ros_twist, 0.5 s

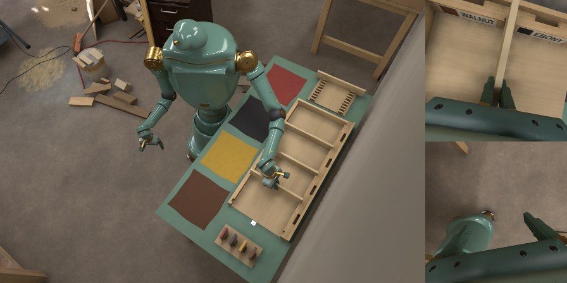R 342 -329 722, 0 0 -100, 0 -100 0, 110. L 582 432 861, 18 33 -92, 88 -47 0, 11. Base. Camera 1109 302 2396, -44 -14 -89, -12 99 -9

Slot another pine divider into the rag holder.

right_twist: {linear: {x: 0.000, y: 0.000, z: 0.000}, angular: {x: 0.00, y: 0.00, z: 0.00}}
right_gripper: {position: 0.110}
left_twist: {linear: {x: 0.001, y: 0.000, z: -0.019}, angular: {x: 0.00, y: 0.00, z: 0.00}}
left_gripper: {position: 0.000}
cmd_vel: {linear: {x: 0.000, y: 0.000}, angular: {z: 0.000}}
